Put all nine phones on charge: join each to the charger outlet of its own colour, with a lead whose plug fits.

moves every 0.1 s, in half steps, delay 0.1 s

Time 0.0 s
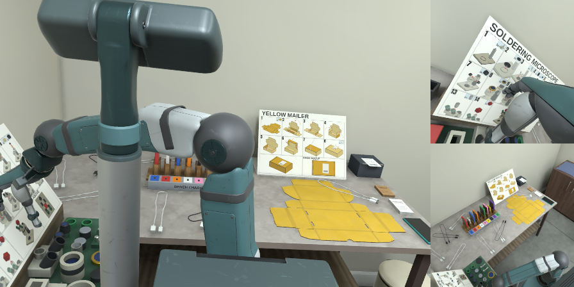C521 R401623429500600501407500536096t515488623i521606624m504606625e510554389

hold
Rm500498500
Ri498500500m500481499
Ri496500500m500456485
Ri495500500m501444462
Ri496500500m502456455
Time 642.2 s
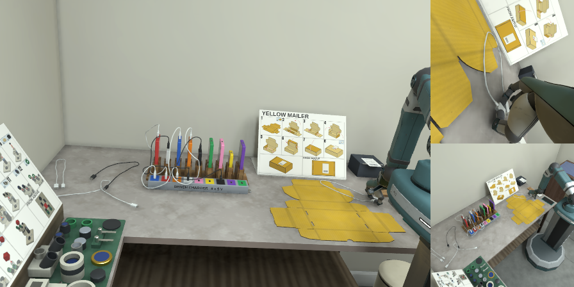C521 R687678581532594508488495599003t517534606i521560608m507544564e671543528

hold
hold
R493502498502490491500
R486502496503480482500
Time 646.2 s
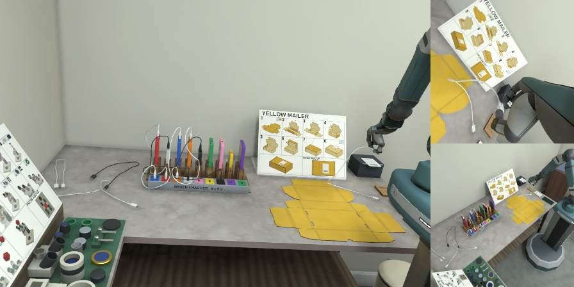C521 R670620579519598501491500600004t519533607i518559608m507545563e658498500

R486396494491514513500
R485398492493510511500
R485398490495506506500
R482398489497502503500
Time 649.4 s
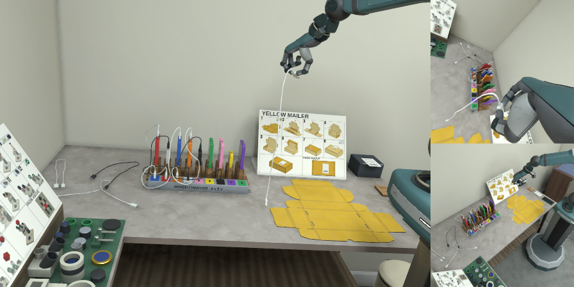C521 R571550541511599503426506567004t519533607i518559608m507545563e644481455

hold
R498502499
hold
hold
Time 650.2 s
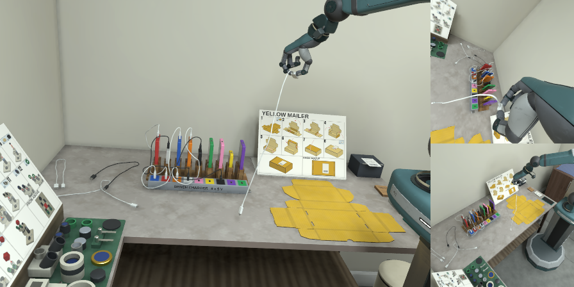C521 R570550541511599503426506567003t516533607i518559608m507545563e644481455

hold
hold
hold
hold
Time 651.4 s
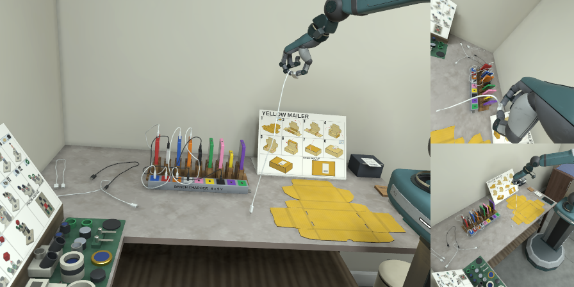C521 R570550541511599503426506567003t516533607i518560608m507545563e644481455

R487542498500496500500
R472584496500494500500
R460600497500492500500
R455598497500492500500
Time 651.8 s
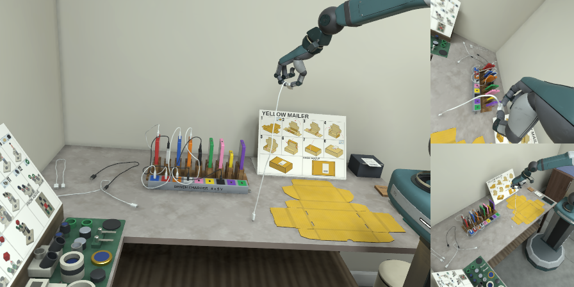C521 R566562540511599503424506565003t516533607i518560608m507545563e641482458

R455594495500492500500
R451592496501492502500
R445590497502492501500
R439586499501490502500
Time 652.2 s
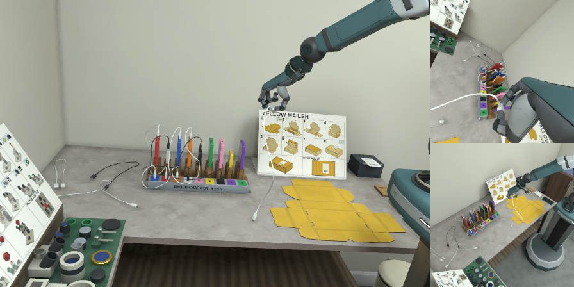C521 R556583540511599504421506560003t516533607i518559608m507545563e631485468

R435584500500490500500
R433582499500490500500
R432582497501492502500t505526482i506475478
R432582495501492502500
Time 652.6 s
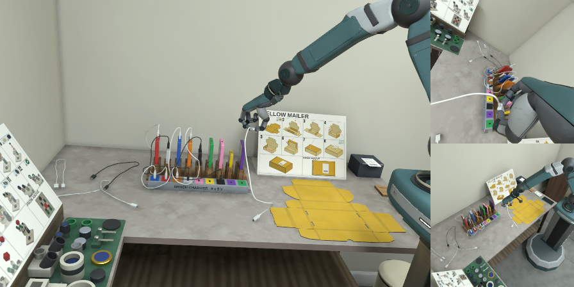C521 R542601541511599505416507554003t516533607i518559608m507545563e617493478

R434580495501492502500
R438582495501494502500
R458588506499502504500
R483594520498512509500
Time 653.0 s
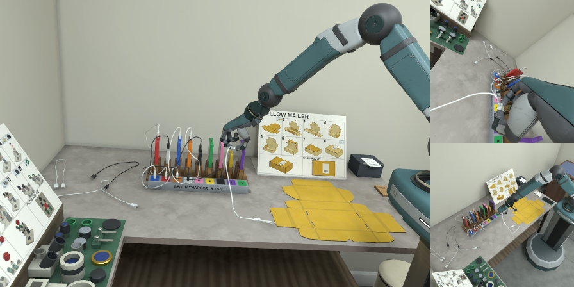C521 R528620540510599505414506550004t518533607i518559608m507545563e603505485

R512592534498520513500
R531588543498526513500
R540586544496528514500
R540588544496528514500
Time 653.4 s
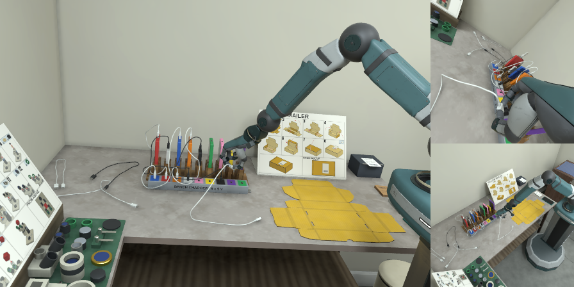C521 R531640548502600501423501563004t518533607i518559608m507545563e596517494

R543586546496528516500
R542580544496530516500
R533560540494530516500
R521538537493530519500
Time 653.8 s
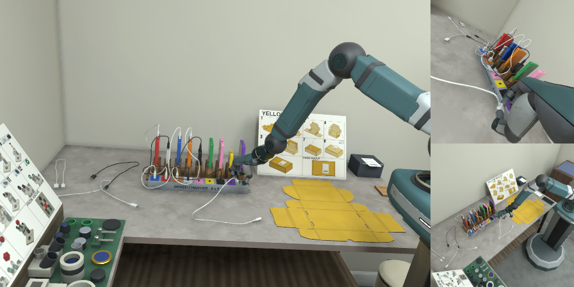C521 R539658557491600498439496579004t518533607i518559608m507545563e595530504

R515518535493530519500
R510504533493528519500
R507500531492528521500
R505500532492528521500
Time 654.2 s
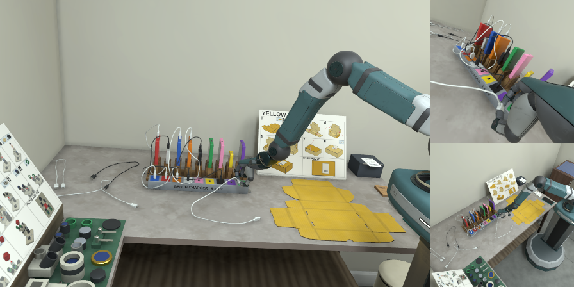C521 R541662564475597496459493591004t518533607i518559608m507545563e597536509

R505500530492528521500
R507500531492528521500
R507500531492528521500
R507500531492526521500
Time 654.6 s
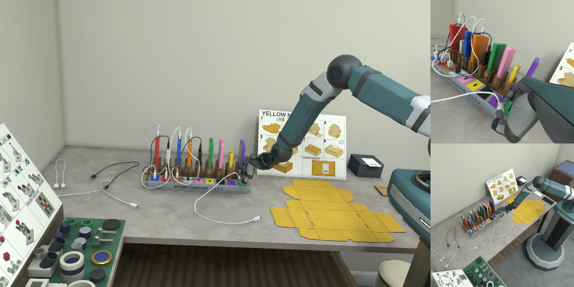C521 R542661571459591496480495598004t518533607i518559608m507545563e598539512

R507502529492526521500
R507502531490526524500
R507502531490526524500
R508502527492524521500
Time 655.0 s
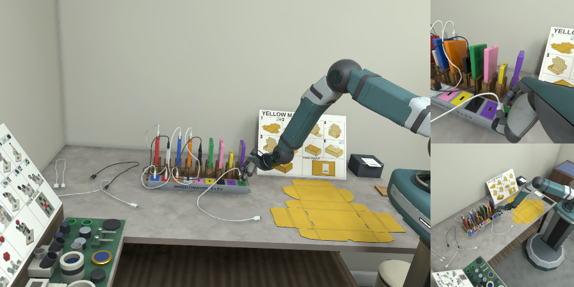C521 R542661577443582500501500600004t518533607i518559608m507545563e600542514

R506500519496516514500
hold
hold
hold
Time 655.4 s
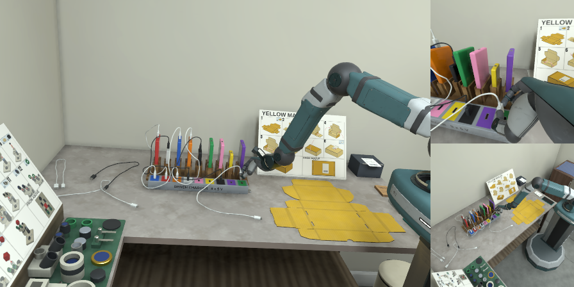C521 R543661581437577503509504599004t518533607i518559608m507545563e601545516

hold
R500500500500500500500
R502500499
hold
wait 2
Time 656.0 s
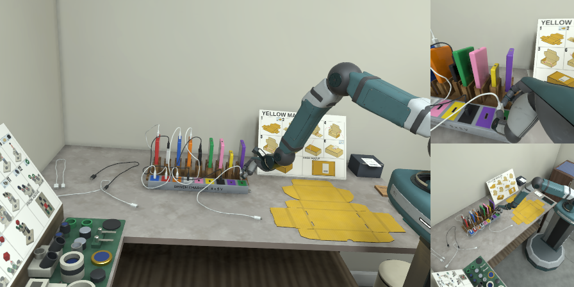C521 R543661581437577503509504599004t518533607i518559608m507545563e601545516

R501502502
R501504504499500498500
R501508502
R500512500
R500514500
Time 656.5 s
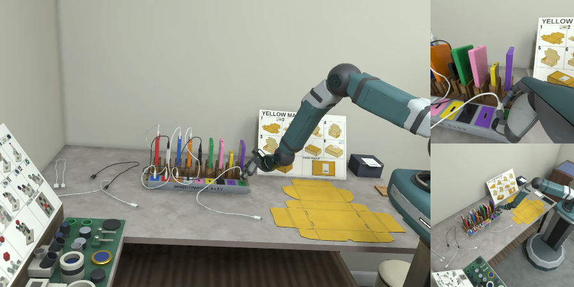C521 R543663581437578503509504599004t518533607i518559608m507545563e601545516

R500512500
hold
R500502500
hold
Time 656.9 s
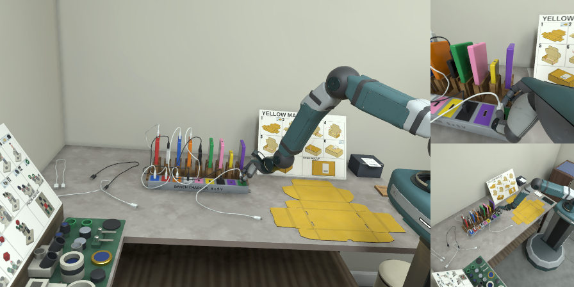C521 R543665581437578503509504599004t518533607i518559608m507545563e601547517

hold
R500504500
R500506500
hold
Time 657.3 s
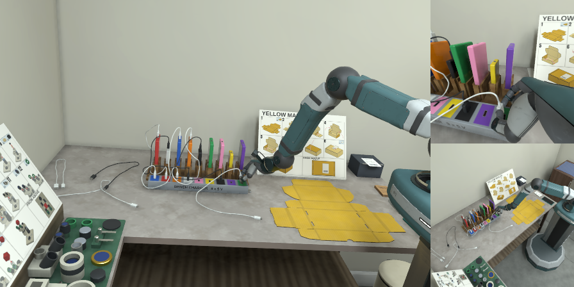C521 R543665581437578503509504599004t519533607i519559608m507545563e601548517

R500506500
hold
hold
R504506499
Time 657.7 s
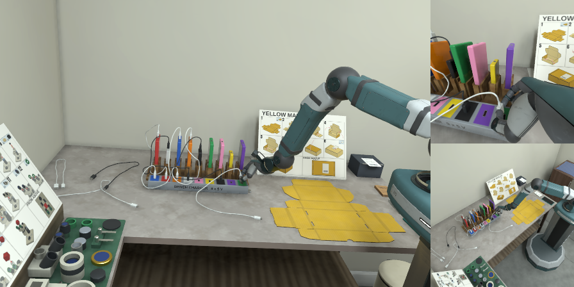C521 R543665581437578503509504599004t519533607i519559608m507545563e601548517

R506506498
R508506500
R508506500500502500500
R506504500
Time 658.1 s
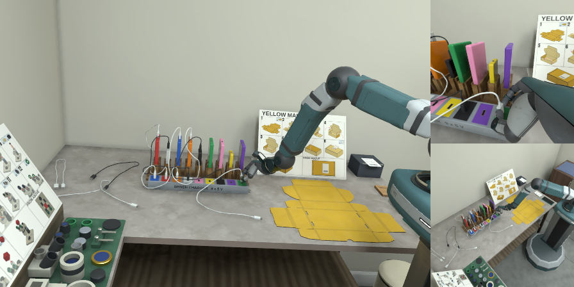C521 R545665581437578503510504599004t519533607i519559608m507545563e601548517

R506502498
R504502499498496494500
R502502501499492488500
R502502501499490484500
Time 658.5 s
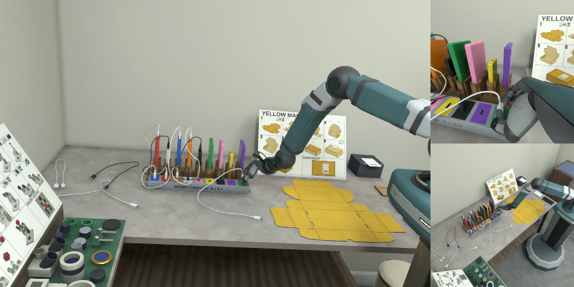C521 R545665581439579502508504600004t520533607i519559608m507545563e601547517

R502502501501488483500
R502502501504486484500
R502502501504486484500
R502502501506484484500
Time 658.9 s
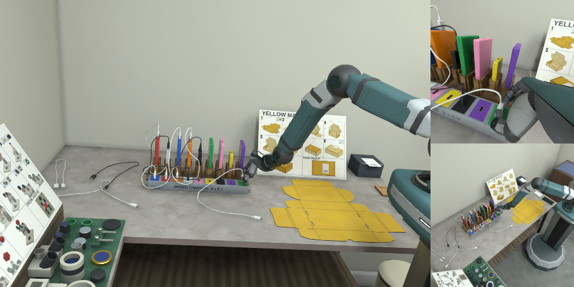C521 R545666581449586498499502600004t520533607i519559607m507545563e602546517

R502502501506484486500
R502502501508488491500
R502502499510494497500
R503502497506496500500
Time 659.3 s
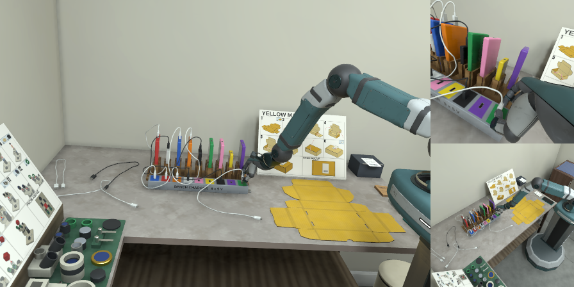C521 R546666581456590498490497599004t520533607i519559607m507545563e601546517

R503502497
hold
hold
hold
R502504501501496496500t500528481i506475479
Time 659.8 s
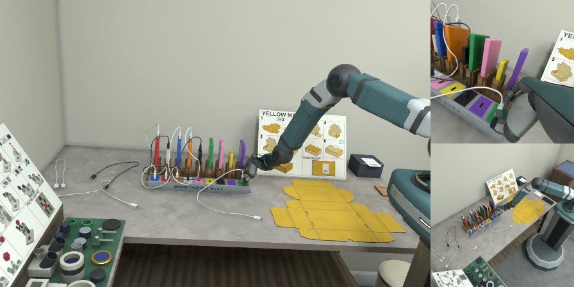C521 R546666581456590499489495599004t520533607i519559607m507545563e601546517

R502506501502494491500
R501508502501492489500
R501508502502492491500
R502508501500502500500
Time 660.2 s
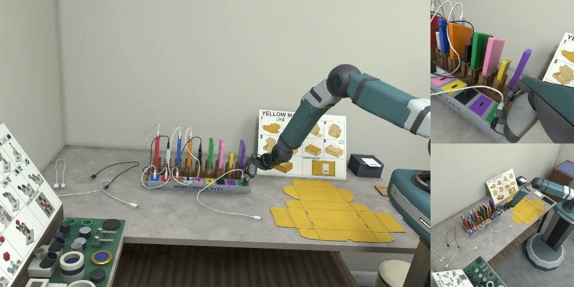C521 R546666581460592498484495599004t520533607i519559607m507545563e601546516

R504510501498510509500
R502512501499504504500
R500512500499496496500
R500514500
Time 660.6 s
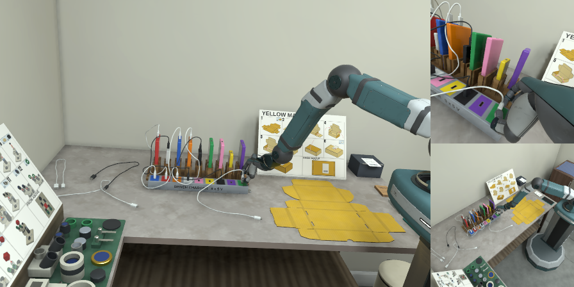C521 R546666581458591499487495599004t520533607i519559607m507545563e601546517

R502516501499500498500
R502518501
R502522499
R502522499t502528479i506475482
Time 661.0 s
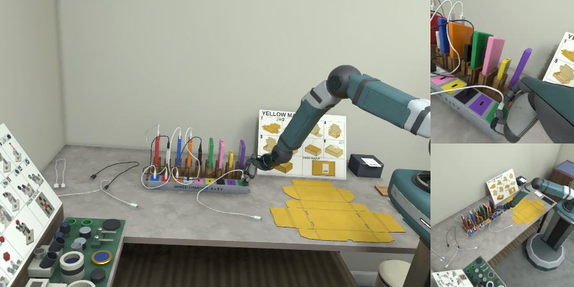C521 R546667581459591499485495599004t520533607i519559607m507545563e601547517

R502520499
R502514499500500500500
hold
hold
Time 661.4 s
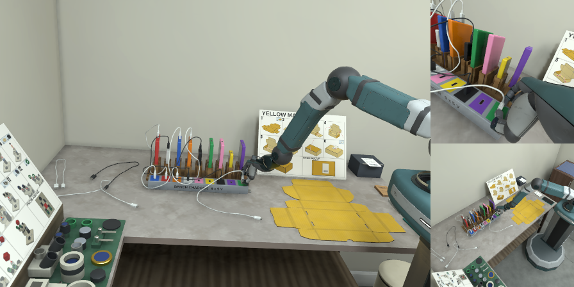C521 R546668581459591499485495599004t520533607i518559607m507545563e601548517

R500506500
R500500500t501523485i504480487
R500498500t500508496i501492497
Rt500499500i500501500
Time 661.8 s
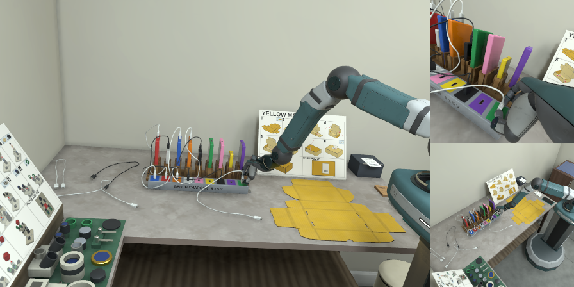C521 R546668581459591499486495599004t520533608i518559608m507545563e601547517

Rt500496500i499503500
R500500500t500494500i499505499
Rt498491500i499510500m500499505
Rt498494500i499510500m500498507
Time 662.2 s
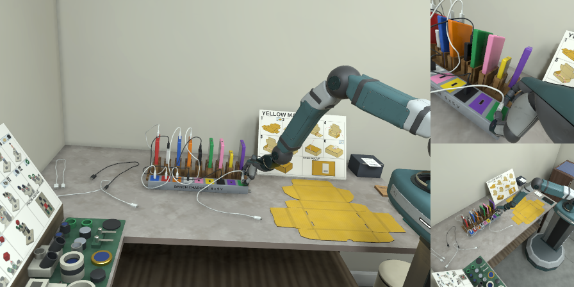C521 R546668581459591499485495599010t520528607i518561607m507545563e601547517

Rt498498499i499510500m500498508
Ri499509500m500500506
Rm500501505
R497494503i498508502
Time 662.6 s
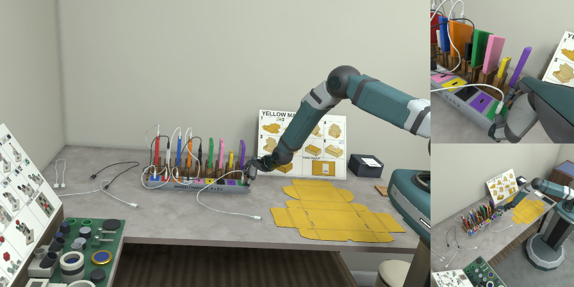C521 R547668581459591499485494599015t518525607i518567606m507543572e601547517

R507462502i498508502
R518428497498502501500
R522414477i500499501
R521416458i501495500
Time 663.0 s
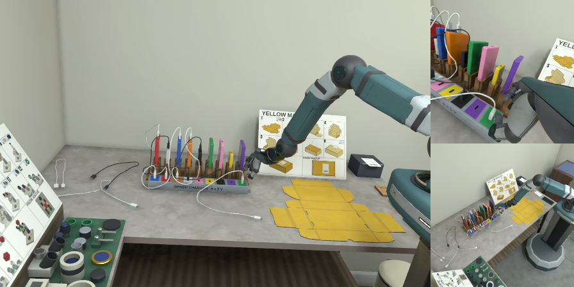C521 R550657580459591500487494599019t518525607i516575608m507544574e603539516

R518422447499496498500i501494500
R515430445
R508456464
hold
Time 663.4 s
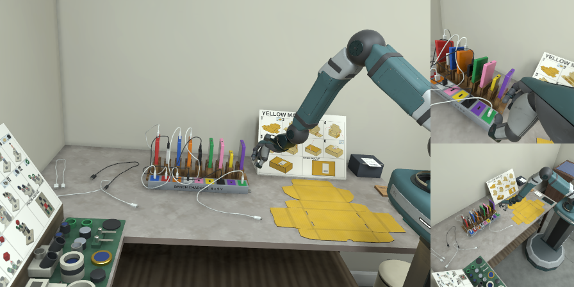C521 R554641570459591499485494599016t518525606i517569608m507544574e607521508

hold
R498502499500500500500
hold
hold
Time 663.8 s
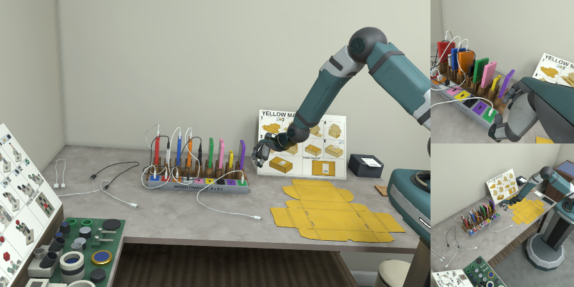C521 R554641569459591499485495599016t518525606i517569608m507544574e608519507

R502524470499500502500
R505550440498500507500
R508558429498500509500
R508558429498500509500
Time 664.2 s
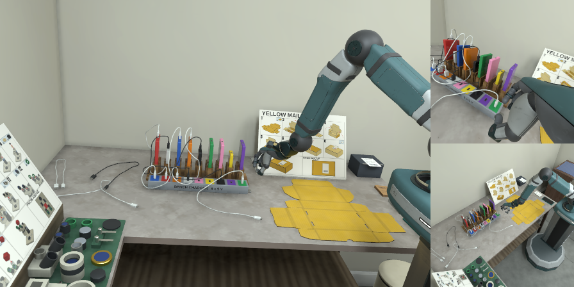C521 R554647561456590498485495599016t518525606i517569608m507544574e606521507

R509556431498500509500
R510550436498500507500
R509542447497500505500
R507532460497500505500
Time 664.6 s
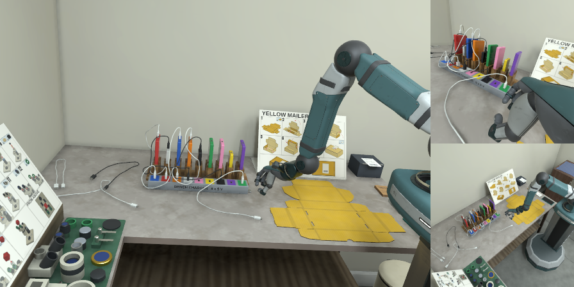C521 R556659546451587497485495599016t518525606i517569608m507544574e600529508

R504518478
hold
hold
hold
R496528472501492496500
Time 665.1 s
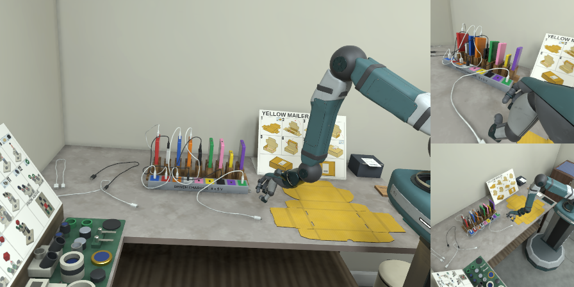C521 R557662542450586496485496599016t518525606i517569608m507544574e598532508

R492556446502484493500
R492558446504484493500
R496546457502486493500
R498536473501492496500
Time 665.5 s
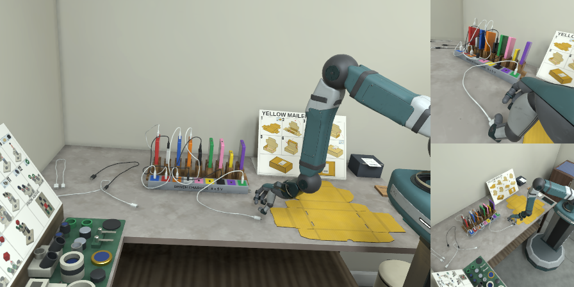C521 R556671534454588493476495597016t518525606i517569608m507544574e593540507

R499530488
R499522496
R500512500
R500506500
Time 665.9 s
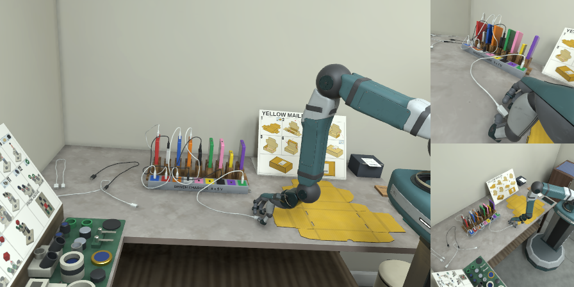C521 R556678530456589492473495596016t518525606i517569608m507544574e590546507

hold
hold
Rt500503500i501495500
hold
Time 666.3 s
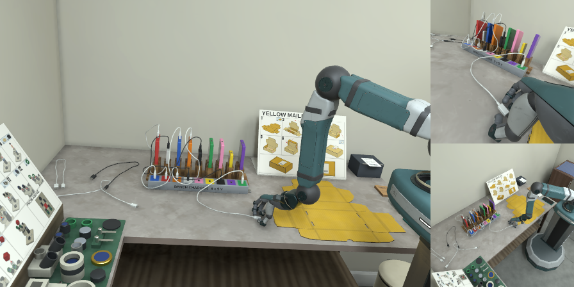C521 R556679530456589492473495596016t518525606i517569608m507544574e590547507

Ri501495500
Rt500503500i500495500
Rt500503500i500495500
Rt500503500i500495500
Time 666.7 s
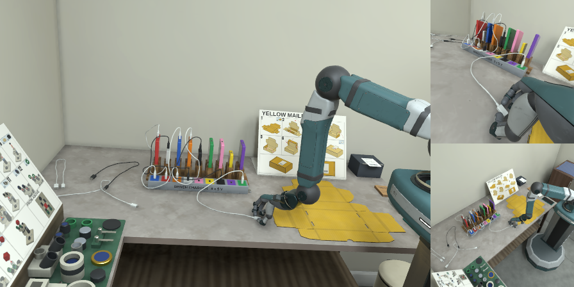C521 R556679530456589492473495596009t518529607i518562608m507544574e590547507

Rt500503500i501495500
Rt500503500i500499500
Rt500500499i500498499
Rt500502498i500497497m500500497
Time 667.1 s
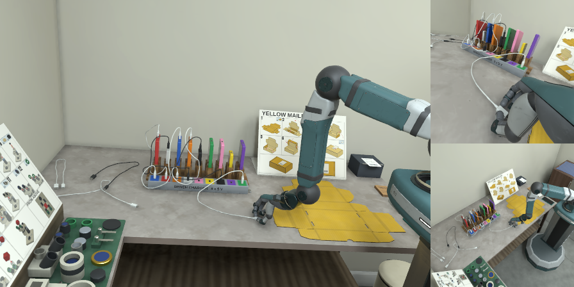C521 R556679530456589492473495596004t517532607i518559609m507544574e590547507

Rt501503498i501495497
R500502500m500500497
R500504500t501504499i501495499m500500497
Rt500504498m500500497
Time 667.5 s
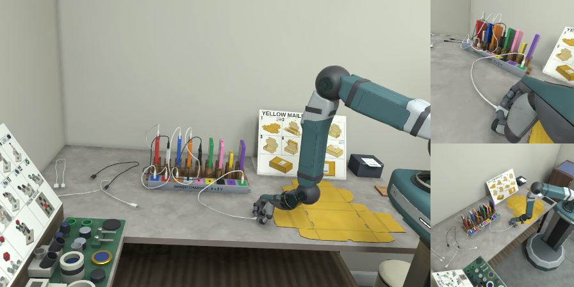C521 R556679530456589492473495596003t518533606i519557607m507544571e590547507

Rt500504498m500500497
Ri501495498m500500497
Rm500500497
R500504500501498498500
R498504501503490489500t500505497i501494497m500500497
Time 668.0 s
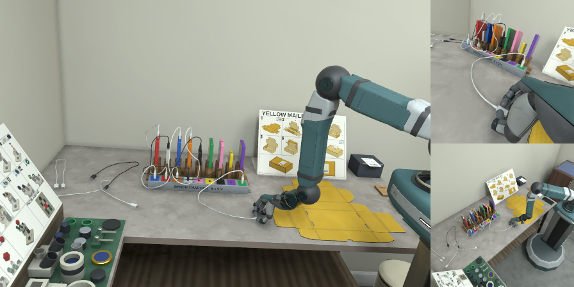C521 R556679530456589492473495596002t518533606i519557608m507544567e590547507

R498502499506480479500m500500497
R498502499510474476500
R498502499512472476500m500501498
R498502499512472478500
